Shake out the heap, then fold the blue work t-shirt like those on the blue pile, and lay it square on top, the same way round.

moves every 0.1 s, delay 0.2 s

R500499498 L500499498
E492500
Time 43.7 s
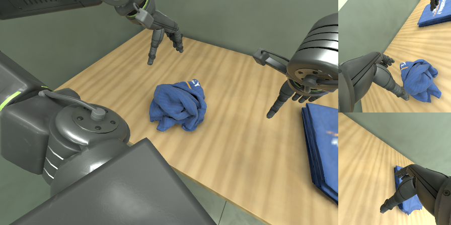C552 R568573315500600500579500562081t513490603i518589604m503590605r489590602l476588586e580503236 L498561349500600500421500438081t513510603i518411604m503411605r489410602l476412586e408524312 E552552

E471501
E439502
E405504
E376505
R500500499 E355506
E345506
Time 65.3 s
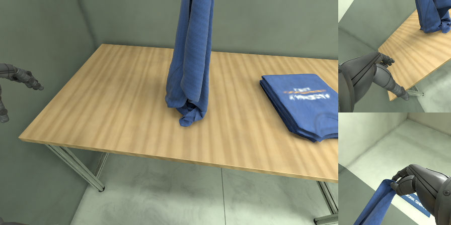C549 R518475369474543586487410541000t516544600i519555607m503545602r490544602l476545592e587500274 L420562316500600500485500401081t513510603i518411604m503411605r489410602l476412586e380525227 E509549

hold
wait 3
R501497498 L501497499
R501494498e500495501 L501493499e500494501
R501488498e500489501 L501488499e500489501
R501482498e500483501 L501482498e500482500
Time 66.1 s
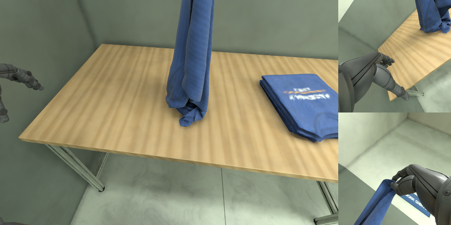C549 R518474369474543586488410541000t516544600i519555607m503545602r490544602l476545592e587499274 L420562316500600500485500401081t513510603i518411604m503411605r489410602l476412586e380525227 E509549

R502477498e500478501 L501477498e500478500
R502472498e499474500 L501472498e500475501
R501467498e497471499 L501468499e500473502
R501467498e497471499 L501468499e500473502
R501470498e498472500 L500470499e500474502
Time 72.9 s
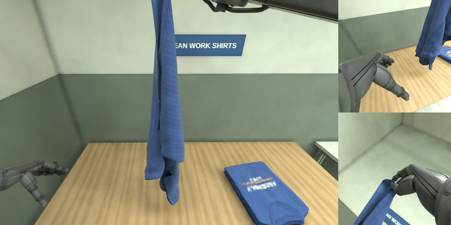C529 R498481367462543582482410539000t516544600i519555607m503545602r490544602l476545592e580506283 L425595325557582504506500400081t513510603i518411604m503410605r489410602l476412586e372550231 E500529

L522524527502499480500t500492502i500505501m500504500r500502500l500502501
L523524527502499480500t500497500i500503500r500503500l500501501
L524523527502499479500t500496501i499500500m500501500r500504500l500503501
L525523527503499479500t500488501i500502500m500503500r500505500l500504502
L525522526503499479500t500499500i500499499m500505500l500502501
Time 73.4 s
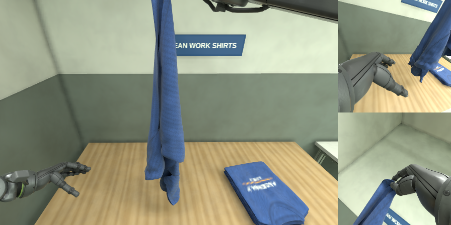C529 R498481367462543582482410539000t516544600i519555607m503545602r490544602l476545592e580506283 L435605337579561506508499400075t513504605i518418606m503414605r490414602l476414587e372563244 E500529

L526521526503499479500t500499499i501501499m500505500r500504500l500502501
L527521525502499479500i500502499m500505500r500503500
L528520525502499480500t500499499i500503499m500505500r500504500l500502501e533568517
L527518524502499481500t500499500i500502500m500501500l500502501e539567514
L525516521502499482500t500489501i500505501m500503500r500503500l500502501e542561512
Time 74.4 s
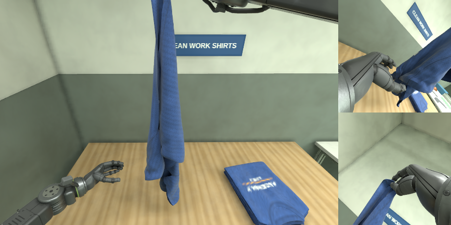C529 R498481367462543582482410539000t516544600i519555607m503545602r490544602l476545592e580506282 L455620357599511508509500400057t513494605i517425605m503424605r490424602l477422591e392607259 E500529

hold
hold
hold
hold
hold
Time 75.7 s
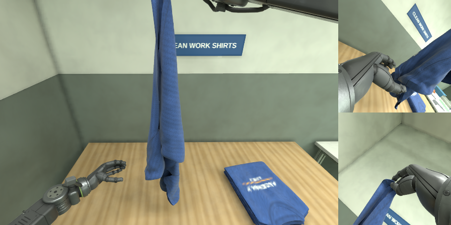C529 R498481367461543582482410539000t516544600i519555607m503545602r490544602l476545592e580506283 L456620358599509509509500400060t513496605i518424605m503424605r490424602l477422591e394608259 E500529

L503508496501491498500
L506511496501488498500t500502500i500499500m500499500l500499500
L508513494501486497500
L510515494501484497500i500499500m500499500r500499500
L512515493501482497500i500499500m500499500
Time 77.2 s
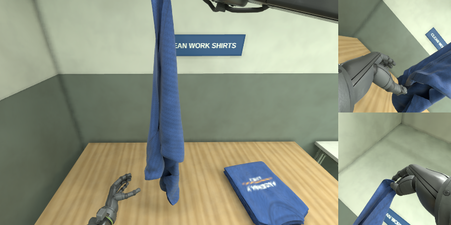C529 R498481367461543582482410539000t516544600i519555607m503545602r490544602l476545592e579506283 L466633355581500559559501419065t513499605i518422605m503422605r490421602l477423591e420631240 E500529

L506502497500495499500e494497505
L513505496501489498500e516506499
L524508497503485497500e539515496
L531509500504483496500e548515501
L533507505505483495500e548512509
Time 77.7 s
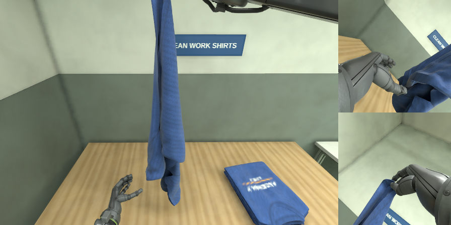C529 R498481367462543582482410539000t516544600i519555607m503545602r490544602l476545592e580506283 L469634354576498565565500424066t513499605i518421606m503421605r490421602l477423591e419630241 E500529

L530504509505484495500e540507517
L521497511e524502520
L513489511502494498500e508499521
L506479510e497496518
L503474508e496497514
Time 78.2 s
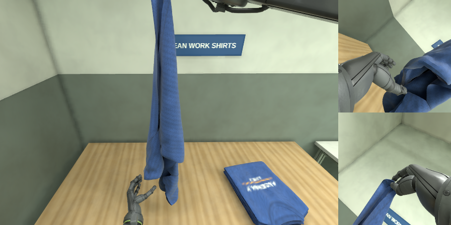C529 R498481367461543582482410539000t516544600i519555607m503545602r490544602l476545592e579506283 L479635358560489579580500440066t513499605i518421606m503421605r490421602l477423591e435634246 E500529

L503473506
L502477504
L502484502
hold
L500497499
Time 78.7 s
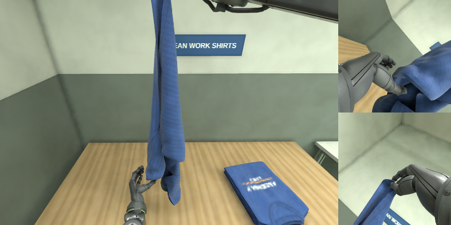C529 R498481367461543582482410539000t516544600i519555607m503545602r490544602l476545592e580506283 L481626361559489580580500440066t513499605i518421606m503421605r490421602l477423591e435634250 E500529

hold
hold
hold
hold
L499500498
hold
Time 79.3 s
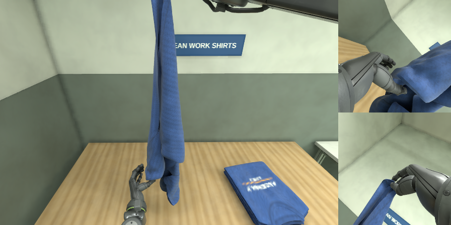C529 R498481367461543582482410539000t516544600i519555607m503545602r490544602l476545592e580506283 L481625361559489580580500440066t513499605i518421605m503421605r490421602l477423591e435633250 E500529

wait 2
L500499499
hold
Lt500501500m500501500
L500496500t500498500i500501500
L500491502t500501500i500499500r500501500l500501500
L500487503t500497500i500504500m500503500r500503500
L500486502i500502500m500501500
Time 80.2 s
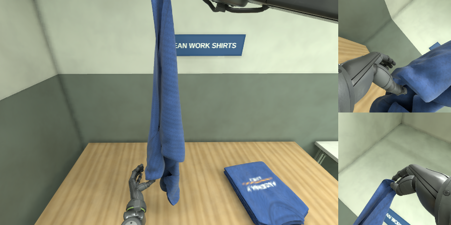C529 R498481367461543582482410539000t516544600i519555607m503545602r490544602l476545592e580506283 L481625362559489580580500440065t513499605i518422605m503422605r490422602l477424591e435633250 E500529

L500489501t501481500i500510501m500505500
L500493500t500499500i500502500m500502500r500501500l499497499
Lt500493500i500505500m500504500r500505500l499500500
Lt499504499i500497499m500501500r500501500l499499500
Lt500500499i500503499m500505500r500505500l499502500
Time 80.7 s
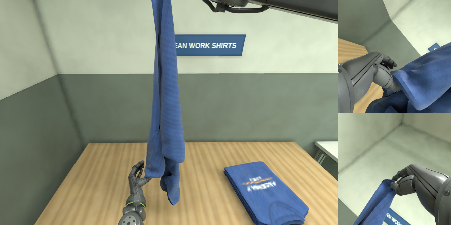C529 R498481367461543582482410539000t516544600i519555607m503545602r490544602l476545592e580506283 L481621363559489580580500440051t513491605i518428606m503426605r490425602l478426592e435633251 E500529

Li500501500m500501500r500506500l499504499
Lt501487499i500508500m500504500r500507500l500505499
Lt500498500i500502500r500502500l500499499
Lt500501500m500502500r500501500l501500500
Lt499501500i500501500m500501500r500501500l500502500
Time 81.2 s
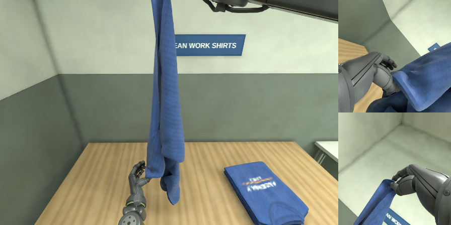C529 R498481367461543582482410539000t516544600i519555607m503545602r490544602l476545592e580506283 L481621363559489580580500440041t513485604i518433605m504430605r490433602l477432592e435633251 E500529

Lt500496500i500505500m500505500r500505500l500506500
Lr500505500
Lt500496500i500505500m500505500r500505500l500505500
Lt500496500i500505500m500505500r500505500l500505500
Li500505500m500505500r500505500l500505500
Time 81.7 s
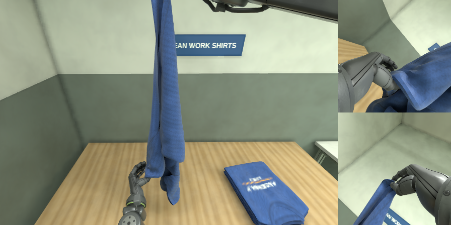C529 R498481367461543582482410539000t516544600i519555607m503545602r490544602l476545592e580506283 L481621363559489580580500440035t513484604i518437605m504436605r490437602l477436592e435633251 E500529

Lt500496500i500505500m500505500r500505500l500505500
Lt500496500i500505500m500505500r500505500l500505500
Lt500496500i500505500m500505500r500505500l500505500
Lt500496500i500505500m500505500r500505500l500505500
Lt500496500i500505500m500505500r500505500l500505500
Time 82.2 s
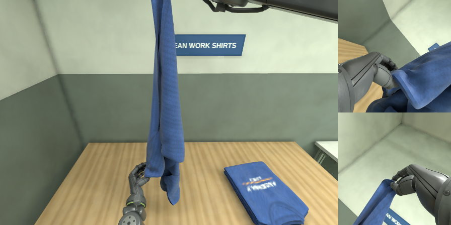C529 R498481367461543582482410539000t516544600i519555607m503545602r490544602l476545592e580506283 L481621363559489580580500440022t513478604i518445605m504443605r490445602l477444592e435633251 E500529

Lt500496500i500505500m500505500r500505500l500505500
Lt500496500i500505500m500505500r500505500l500505500
Lt500495500i500506500m500505500r500505500l500505500
Lt499495500i500506500m500505500r500505500l500505500
Lt499495500i500506500m500505500r500505500l500505500
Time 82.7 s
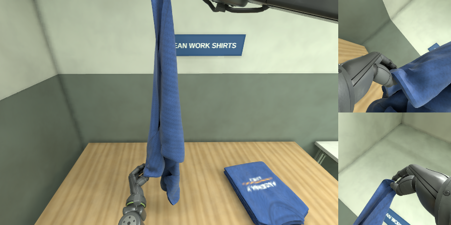C529 R498481367461543582482410539000t516544600i519555607m503545602r490544602l476545592e580506283 L481621363559489580580500440009t513473605i518452606m504451605r490453602l476452592e435633251 E500529

Lt500495500i500506499m500505500r500506500l501505500
Lt500494500i500506498m500506500r500505500l501505500
Lt500492499m500506499
Lt501484494i499509496m500505497
Lt504468484i497518491m501510494
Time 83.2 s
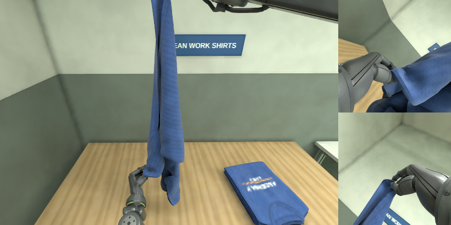C529 R498481367461543582482410539000t516544600i519555607m503545602r490544602l476545592e580506283 L481621363559489580580500440000t513470606i518457606m503457607r490461603l477460592e435633251 E500529

Lt507456471i496526485m501514491
Lt507455469i495527484m501515491
hold
hold
Lt506458470
hold
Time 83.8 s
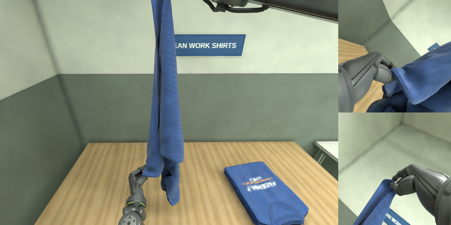C529 R498481367461543582482410539000t516544600i519555607m503545602r490544602l476545592e580506283 L481621363559489580580500440000t513465604i519457606m503459606r490461603l477461592e435633251 E500529

hold
hold
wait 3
R503499498500501500500 L496498498499502501500
R506499497 L492496498498504502500
R510499497499502500500 L487493498497508504500
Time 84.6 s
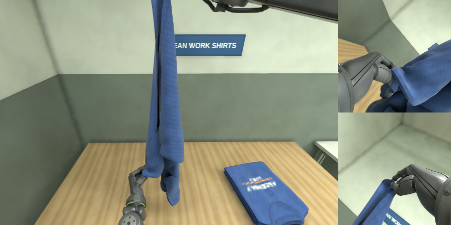C529 R498481367461543582482410539000t516544600i519555607m503545602r490544602l476545592e580506283 L481621363559489580580500440000t513464604i519457606m503459605r490461603l477461592e435633251 E500529

R513499497498502500500 L483490499496510506500
R516499497498502499500 L479487499496513507500
R518499496497502499500 L476485499495514507500
R520499496497503499500 L475484498494515508500t507460471
R520499496497503499500 L475483498494515508500
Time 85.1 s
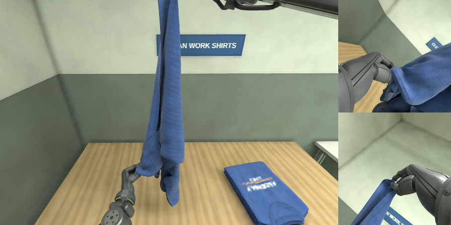C529 R503481366464545582482411541000t516544600i519555607m503545602r490544602l476545592e582506281 L475618363569497572572502431000t513464604i519457606m503459605r490461602l477461592e423630253 E500529

R520499496497503499500 L476482498494516508500
R521499496497503499500 L476482498494516508500e442441518
R521499496497503500500 L476481499494516508500e446434518
R521500496497503500500 L476481498494516509500e452429517
R520500496497503499500 L476480499494515509500e460425517
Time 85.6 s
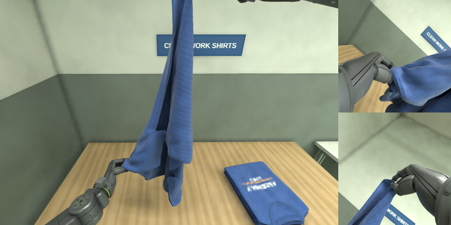C529 R512481365468549581483413546000t516544600i519555607m503545602r490544602l476545592e588505277 L465611362584512553553502415000t513464604i519456606m503459605r490461602l477461592e394607261 E500529

R520500496498503499500 L476480499494515509500e467424514
R520500495498503499500 L475479499495514510500e475426512
R519501495497503499500 L475479498496513512500e482431508
R519502495497503499500 L476478498497511514500t507461472
R519503496497503499500 L477477498498510515500
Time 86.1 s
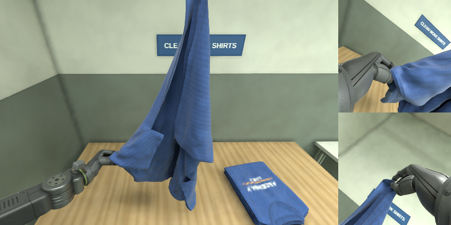C529 R520482364472552581485415550000t516544600i519555607m503545602r490544602l476545592e592506273 L456603361590527533534502406000t513463604i519456606m503458606r490461602l477461592e380577266 E500529

R520504496497503500500 L477476498499509516500
R520505496496503500500 L478475498500509516500
R519506496496503499500 L479474498500509517500
R519507496497503499500 L479473498500510517500e503456498
R518508496497503499500e508502493 L480472498499510517500e504462497
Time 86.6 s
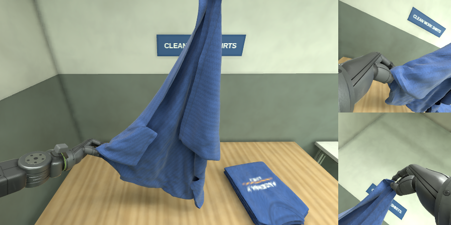C529 R527484363475556579486417554000t516544600i519555607m503545602r490544602l476545592e595507271 L447596360587544522522506403000t513463604i519456606m503459606r490461602l477461592e378559266 E500529

R518509495497503499500e508502493 L480471498499510516500
R518509495497504499500e508502493 L481470498499509516500
R517510495497504499500e508504495 L481470498500509516500e503481497
R517510496497504499500e507504495 L481469498502506517500e501486494
R517510496496504499500 L482469497504503516500e499490491
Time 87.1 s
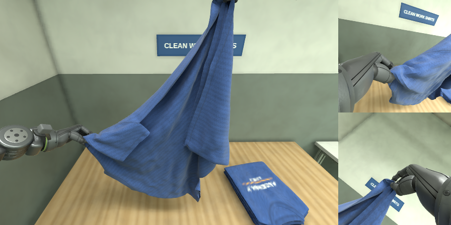C529 R534488362480559578488420558000t516544600i519555607m503545602r490544602l476545592e599508268 L438585360577563510506508401000t513463604i519456606m503459606r490461602l477461592e379543264 E500529

R516511495496503499500 L482467496507499516500e498492489
R516512494496504500500 L483466495508498516500e496495486
R517513495496504499500 L483464495509497516500e496498487
R516514495496504499500 L483462495509497516500e496501489
R516515496496504499500 L483461496510497515500e496503490
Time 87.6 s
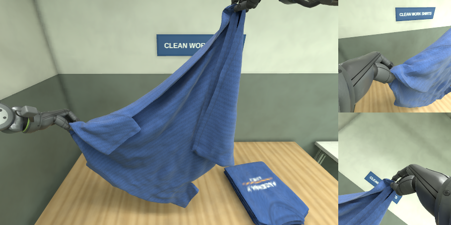C529 R541493361484563576490423563000t516544600i519555607m503545602r490544602l476545592e603509265 L430572359561578514501516401000t513463604i519456606m503459605r490461602l477461592e378539260 E500529

R514516495496504499500 L484461496510497515500e497504493
R513517495496504499500 L485460496509496515500e498503496
R512518495496504499500 L487459495509496516500e499502498
R511518495496504499500 L488458495510495515500
R510519495496504499500 L489457494510495514500
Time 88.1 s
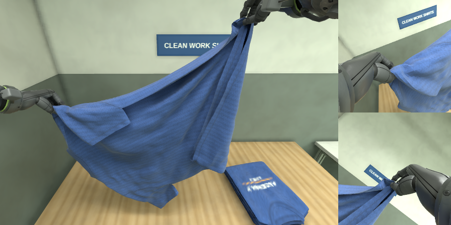C529 R547500360490568572493427568000t516544600i519555607m503545602r490544602l476545592e607512263 L421555358539587529501531405000t513463604i519456606m503459605r490461602l477461592e376540255 E500529

R509520495495504499500 L490456495511494514500
R508521495495504499500 L491455495511493513500
R507522495495505499500 L491454495511493513500
R506523495496505499500 L492453495511493513500
R505522495496505499500 L493454495510494513500
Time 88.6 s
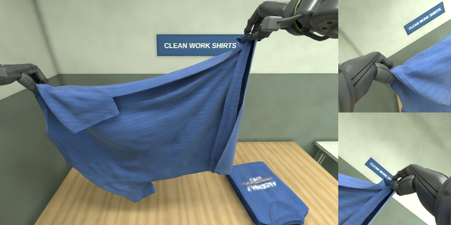C529 R551509358495573568497431573000t516544600i519555607m503545602r490544602l476545592e609514262 L416537358519588544501545411000t513463604i519456606m503459605r490461602l477461592e377537254 E500529

R504521495496504499500 L495457495509494512500
R503517496496503499500 L496464496508495509500
R502513496 L497473497506496507500
R502508497 L498483497
hold
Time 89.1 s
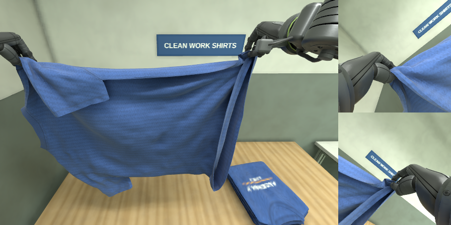C529 R552517357499576565500435576000t516544600i519555607m503545602r490544602l476545592e610516262 L413521357503583555501555417000t513463604i519456606m503459605r490461602l477461592e378533254 E500529

L500497498501500501500
hold
L501499499
hold
hold
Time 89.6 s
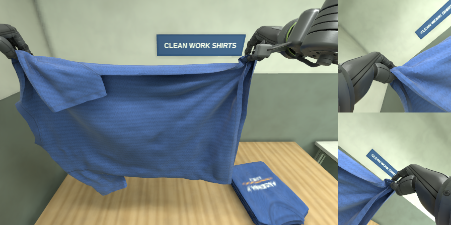C529 R553519357500577564500436577000t516544600i519555607m503545602r490544602l476545592e610516262 L412519357500582557500557418000t513463604i519456606m503459605r490461602l477461592e379532255 E500529

L501499498
hold
hold
hold
hold
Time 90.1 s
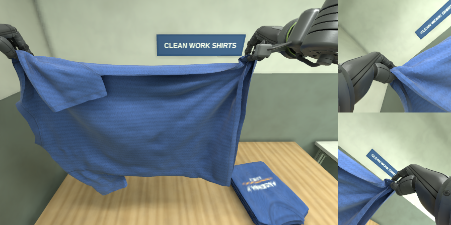C529 R553519357500577564500436577000t516544600i519555607m503545602r490544602l476545592e610516262 L412519357500582557500557418000t513463604i519456606m503459605r490461602l477461592e379532255 E500529

hold
hold
hold
hold
hold
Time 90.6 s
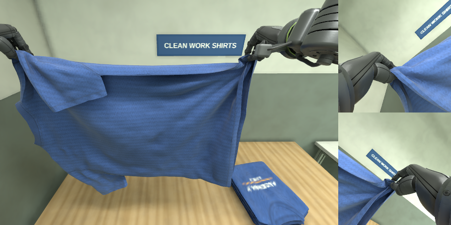C529 R553519357500577564500436577000t516544600i519555607m503545602r490544602l476545592e610516262 L412519357500582557500557418000t513463604i519456606m503459605r490461602l477461592e379532255 E500529

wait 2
R501460508500501500500e484482503 L499460507
R502427517e470470507 L498428515
R501427516e470470507 L499428515
R501464505 L501465505
R501533486 L501532486
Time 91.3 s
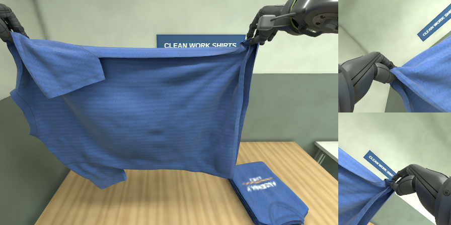C529 R553503361500577564500436577000t516544600i519555607m503545602r490544602l476545592e604509264 L412503361500582557500557418000t513463604i519456606m503459605r490461602l477461592e385522260 E500529

R501590467e540544493 L500590467
R500600463 L500600463
R499567472 L502568472
R500499497 L502500497
R502432523 L500432522e525451524
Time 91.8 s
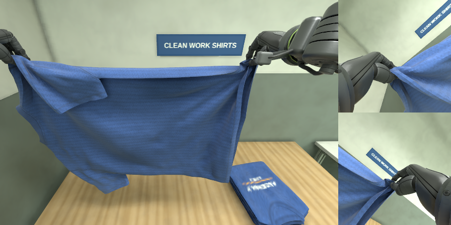C529 R553524353500576565500435576000t516544600i519555607m503545602r490544602l476545592e612518262 L411524353499582558500558418000t513463604i519456606m503459605r490461602l477461592e377535253 E500529

R502396535 L501396535e543428537
R501414527 L503414527
R500467507 L503466508
R501540482 L501541482
R501595463e539538485 L499596463
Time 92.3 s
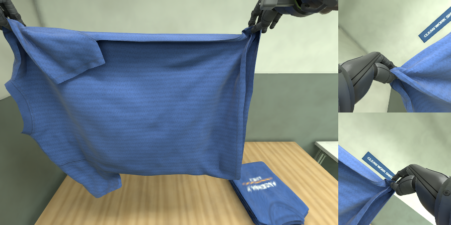C529 R553501361500577563500437577000t516544600i519555607m503545602r490544602l476545592e604511265 L412501361500583556500556417000t513463604i519456606m503459605r490461602l477461592e385522259 E500529

R499595462 L500595462
R498558476 L502557476
R499486503 L502485503e506487505
R502422529 L500421528e531442528
R502396536 L502396536
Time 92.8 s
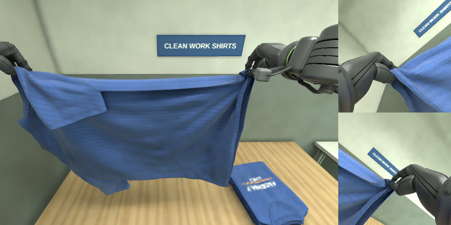C529 R553527352500576565501435576000t516544600i519555607m503545602r490544602l476545592e614521262 L412527352500581558500558419000t513463604i519456606m503459605r490461602l477461592e376539252 E500529

R501421524 L503421524
R500481501 L503482502
R501553476 L500554476
R500599461e540541486 L499600461e458568464
R499590465e533537489 L500590465e466560468
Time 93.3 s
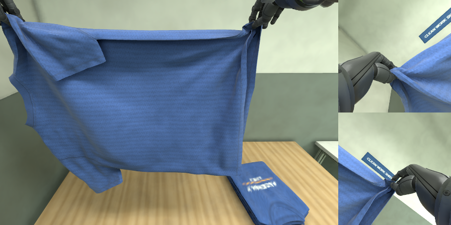C529 R553502360500577564500436577000t516544600i519555607m503545602r490544602l476545592e603510264 L412502360500583556500556417000t513463604i519456606m503459605r490461602l477461592e386520259 E500529

R498553478e517521494 L502553479
Re505507499
hold
L502501500
hold
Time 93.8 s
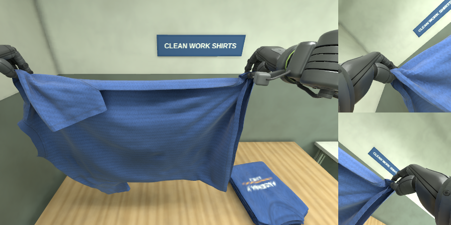C529 R553528352500576565500435576000t516544600i519555607m503545602r490544602l476545592e614522262 L412528352500582558500558418000t513463604i519456606m503459605r490461602l477461592e375539251 E500529

hold
hold
hold
hold
R501500500
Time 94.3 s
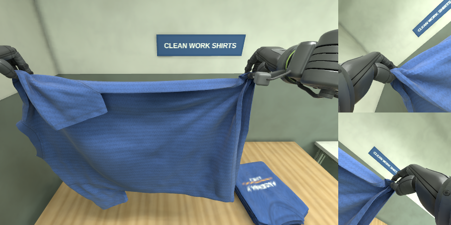C529 R553528352500577564500436577000t516544600i519555607m503545602r490544602l476545592e614522262 L412529351500582557500557418000t513463604i519456606m503459605r490461602l477461592e375540250 E500529

hold
R501500500 L501499499
hold
hold
hold
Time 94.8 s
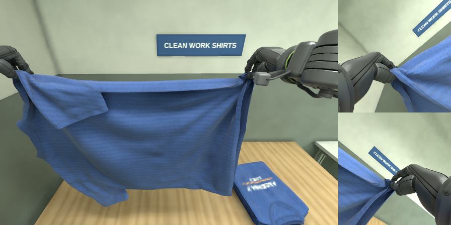C529 R553529352500577564500436577000t516544600i519555607m503545602r490544602l476545592e614522262 L412529352500582557500557418000t513463604i519456606m503459605r490461602l477461592e375539250 E500529

hold
B498501500
B488505501
B473510501
B458515502
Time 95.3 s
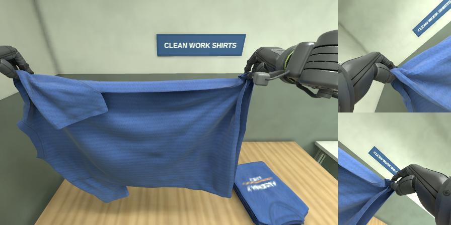C529 R553529352500577564500436577000t516544600i519555607m503545602r490544602l476545592e614522262 L412529352500582557500557418000t513463604i519456606m503459605r490461602l477461592e375539250 E500529

B450518503
B448519503
B454517503
B466513502
B482507501
